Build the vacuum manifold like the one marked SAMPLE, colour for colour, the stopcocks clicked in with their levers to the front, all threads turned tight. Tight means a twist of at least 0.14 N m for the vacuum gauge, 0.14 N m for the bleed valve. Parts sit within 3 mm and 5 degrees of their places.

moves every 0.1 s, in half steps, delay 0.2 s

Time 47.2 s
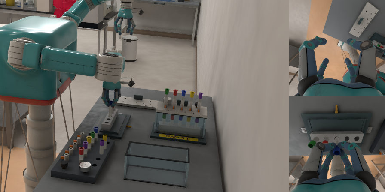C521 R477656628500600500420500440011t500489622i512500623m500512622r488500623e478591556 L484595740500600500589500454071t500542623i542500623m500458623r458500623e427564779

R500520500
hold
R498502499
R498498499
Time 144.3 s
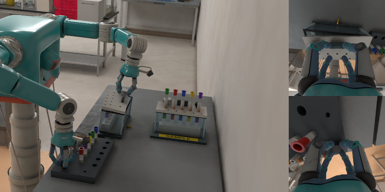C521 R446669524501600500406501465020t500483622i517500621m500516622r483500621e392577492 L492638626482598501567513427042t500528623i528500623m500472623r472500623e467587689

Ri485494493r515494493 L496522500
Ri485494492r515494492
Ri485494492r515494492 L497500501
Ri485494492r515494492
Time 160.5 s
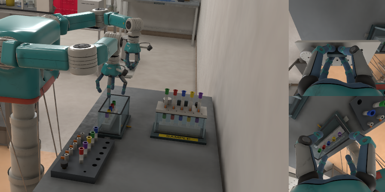C521 R476634610501600501400500505080t500449623i546500624m500543623r454500624e457581541 L497631704500600500561500421013t500513622i514500622m500486622r487500622e449581759

R462518399499486502500t500508500i487500500m500488500r512500500e439500411 L483496402i461498460m501539463r538498463
R462518399500486500500t500512500i488500500m500495500r512500500e431496419 L480504392i461498460m501539463r538498463
R462518399498486499500t500512500i494500500m500495500r506500500e422492419 L480506388i461498460m501539463r538498463
R459520400497486501500t500512500i495500500r506500500 L478510389t501476485i461498460m501539464r538498463
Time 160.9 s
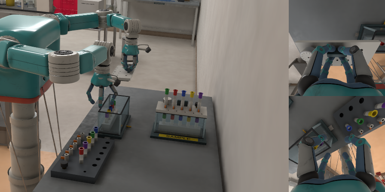C521 R469638588500600501400500495057t500459623i532500624m500529623r467500624e446583521 L495630687500600500561500421013t500513622i514500622m500486622r487500622e456581751

R462516399499486502500t500505499i490500497m500490498r510500497 L480502388i461498460m501539464r538498463
R462518399500486500500t500516493i473500487m500474488r527500487 L481506391i461498460m502539463r538498463
R462516399500486500500t500504499i495500498m500495498r506500498 L480506388i461498460m502539463r538498463
R461516401500486500500t500500501i508500502m500507502r493500502 L479506390i461498460m502539463r538497463
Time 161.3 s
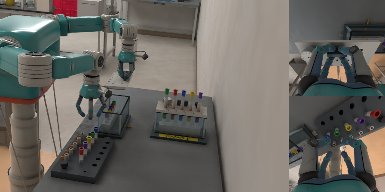C521 R461643566500600501401500484038t500472623i523500622m500523622r477500622e428581504 L491633663500600500561500421013t500513622i514500622m500486622r487500622e465583733

R461518401500486500500i515500506 L480506392i461498460m502539464r538497463
R462518399498486499500 L482508398i461498460m502539464r538497463
R462518399497486501500 L483510407t501476484i461498460m502539464r538497463
R465522407499486502500r498500501 L488514435t501476484i461498460m502539464r538497463
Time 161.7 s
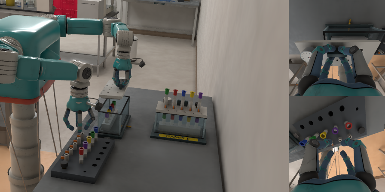C521 R453647545500600501403500474035t500474623i523500622m500523622r477500622e406577495 L487636639500600500561500421013t500513622i514500622m500486622r487500622e469585712

R470526421500488500500 L492516464t501476484i461498460m502539464r538497463
R479528449 L497508488t501476484i461498460m502539464r538497463
R489524475 Lt501476484i461498460m502539464r538497463
R495514491 Lt501476484i461498460m502539464r538497463
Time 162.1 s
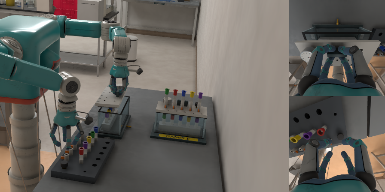C521 R447653526500600500406500466038t500474623i525500623m500525623r474500623e389571493 L485640627500600500561500421013t500513622i514500622m500486622r487500622e469587698

Lt501476484i461498460m502539464r538497463
Lt501476484i461498460m502539464r538497463
Lt501476484i461498460m502539464r538497463
Lt501476484i461498460m502539464r538497463
Lt501476484i461498460m502539464r538497463
